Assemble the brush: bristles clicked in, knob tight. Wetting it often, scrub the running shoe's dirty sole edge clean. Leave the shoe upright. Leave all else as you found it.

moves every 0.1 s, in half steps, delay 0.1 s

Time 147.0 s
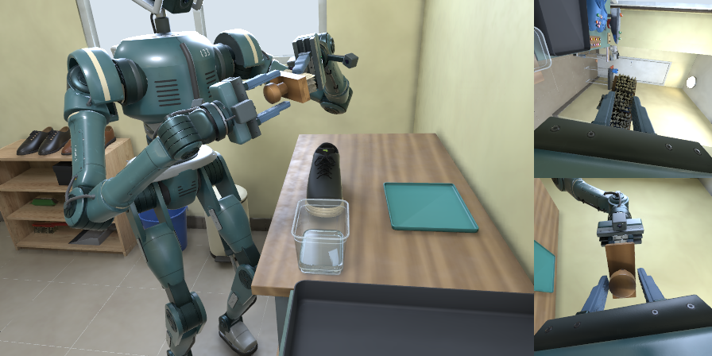C525 R506541435584478551470405509051e402595429 L513539440471516406482402489029e550575549

R510496506
R508498506500500500500
R505498505
hold
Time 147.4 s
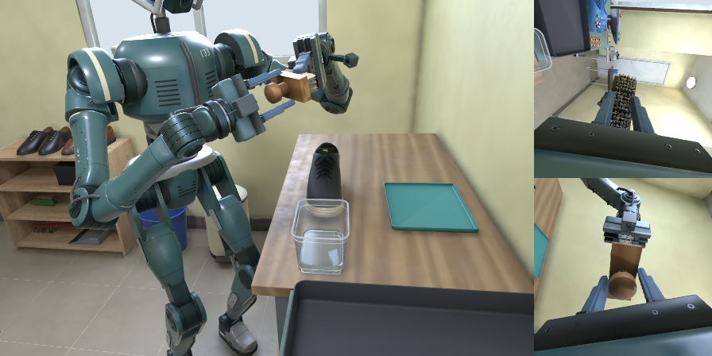C525 R508540436584479550464409520051e404596429 L514539440471516406482402489029e550575549

hold
R499500502502498500460
R496500499504498501460
R496500499517496510460
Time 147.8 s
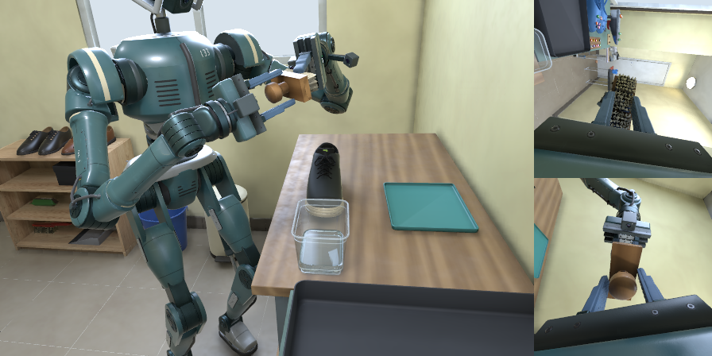C525 R507541436583478551464409520041e404596430 L513539440471516406482402489029e550575549

R500500500534492520462
R500500500556486534500
R500500502573480546500
R500500500580478550500
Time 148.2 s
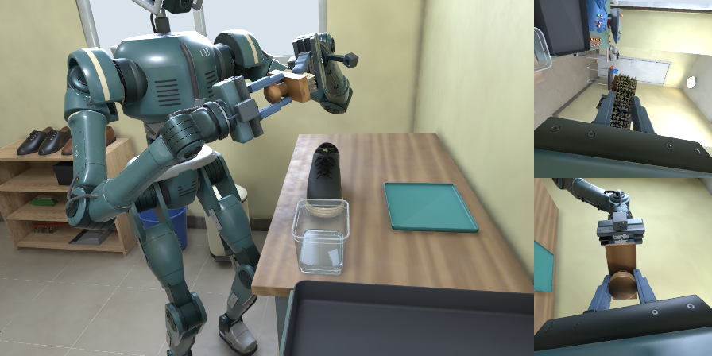C525 R507541436584478550478403495037e402595428 L513539440471516406482402489029e550575549

R500500500581478552500
R500498500581478552500
R498498500581478552500
R498498500581478552500
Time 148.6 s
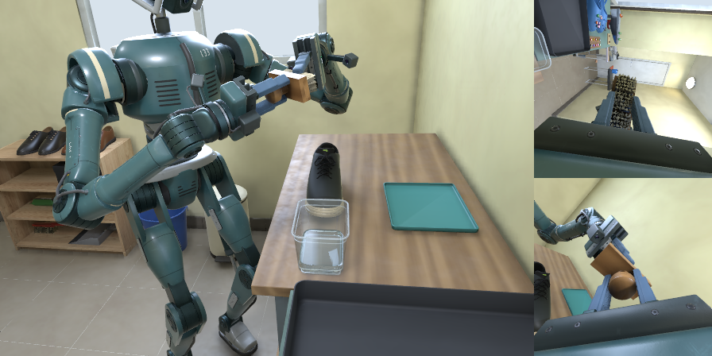C525 R507541436584479550521428434036e398589423 L513539440471515406483402489029e550575549

R498500500583478552500e480472478
R500500500582478550500
R500498500576480547500
R500498500548486529500
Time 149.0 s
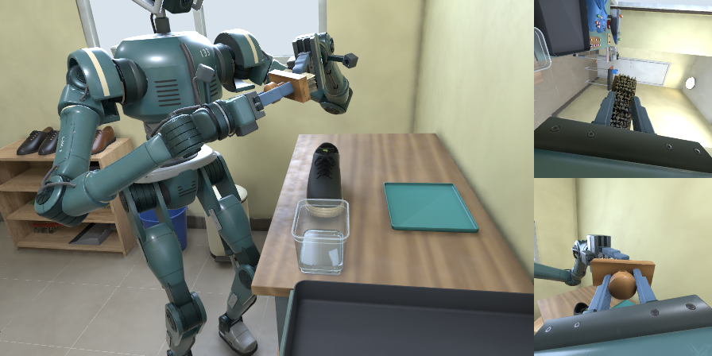C525 R507541436584479550549489414037e394584419 L513539440471516405483402489029e550575549

R500498500519494512500
hold
hold
L498500500497502497540
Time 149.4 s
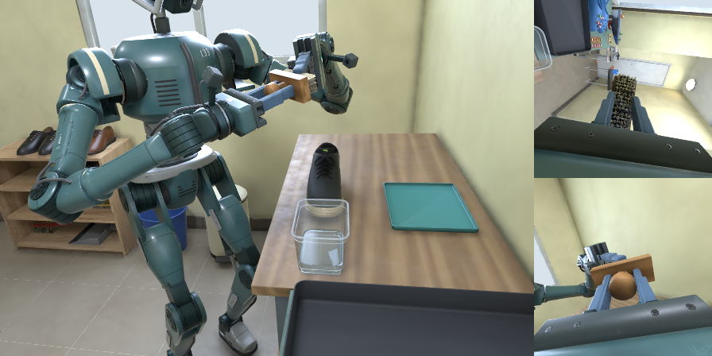C525 R507541436584479550553505415037e393583418 L513539440471516406484402488029e550575549

L498500500497502497540
L498500500500502498540
L500500502500502498540
L500500500500502498540
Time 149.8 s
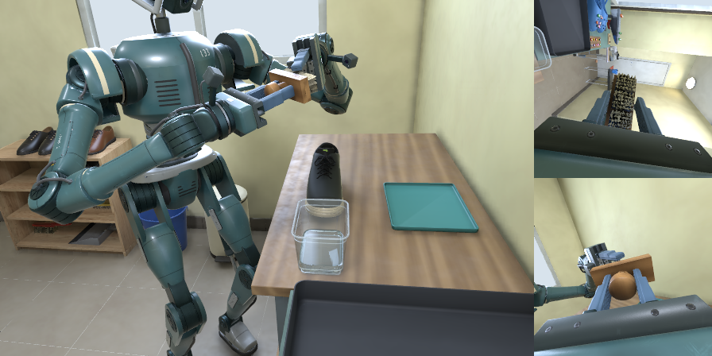C525 R507541436584479551553507416037e393583418 L513539440471516406483402489048e550575549

L500500500500500500540
L500498500500500500540
L500498500500500500535
hold
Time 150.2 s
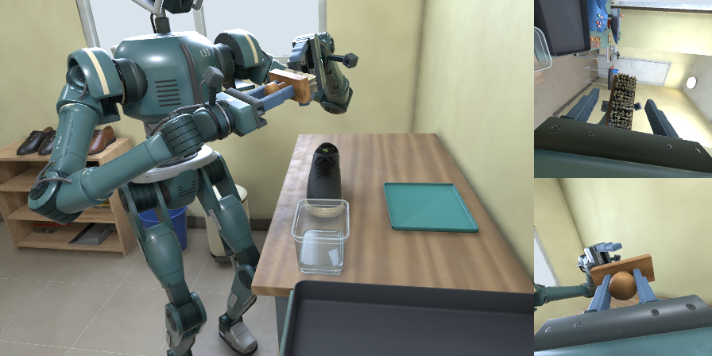C525 R507541436584479551553507416037e393583418 L513539440471516406482402489089e550575549

hold
hold
hold
hold
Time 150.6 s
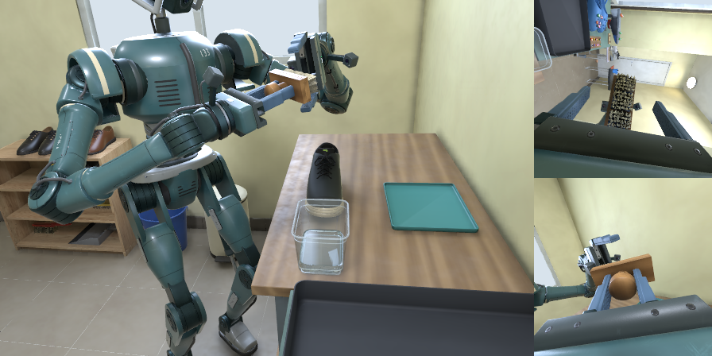C525 R507541436584479551553507415037e393583418 L513539440471516406482402489110e550575549

L500500502
L503500505
L512496516
L523492527
R498500499 L535488543
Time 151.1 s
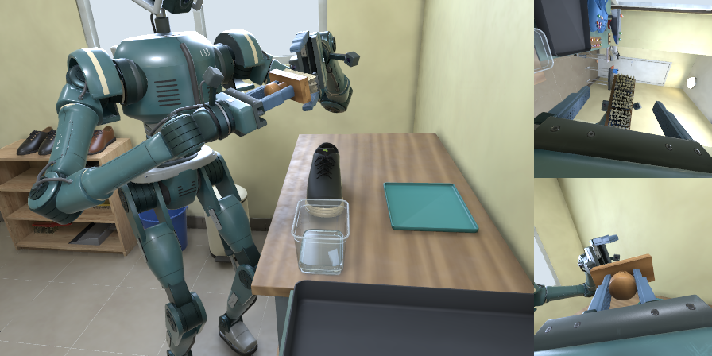C525 R507541436584479551553507415037e393583418 L516538443471516406482402489110e551574553

R495502497501502504500 L542484554498500500500
R490508494499508511500 L548482560
R487516489496512517500 L548482560
R479522482496516526500 L537486549
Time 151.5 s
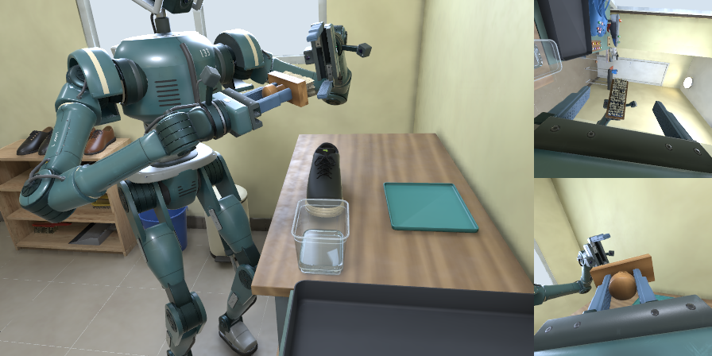C525 R506542435587484547549509413037e391581417 L525535454471515406482402489110e551572564

R476526479495520530500 L524492531
R472528478496520532500 L512496516
R472528478496520534500
R471528476496522534500
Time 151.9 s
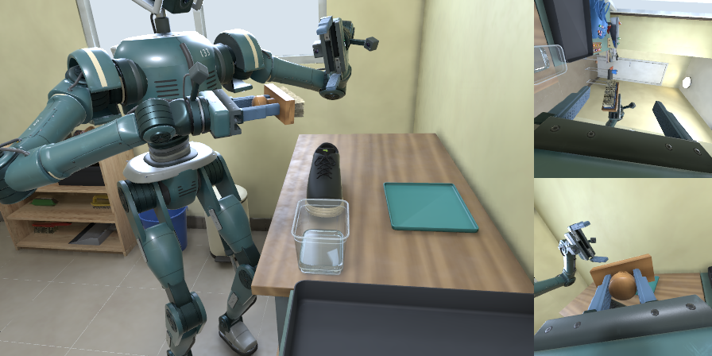C525 R500548430594508533532517407037e375562411 L529534460471516406482402489110e551569572

R470528477496522532500
R468528477496520532500
R468528477496520534500
R470528477496522534500
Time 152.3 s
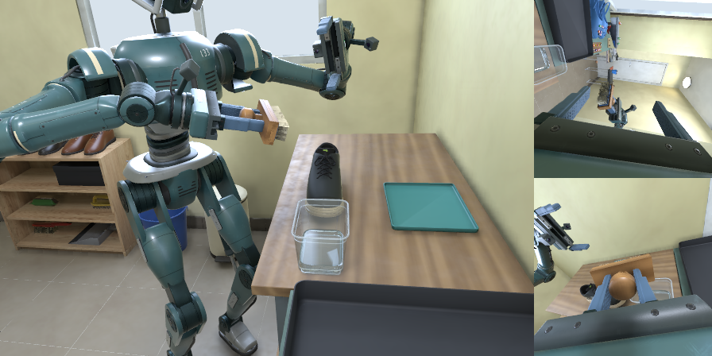C525 R494554426594529520515518403037e369550411 L529534460471516406482402489110e551569572

R469528475496522532500
R467526475496522532500
R466526478496522532500
R466526478494522534500
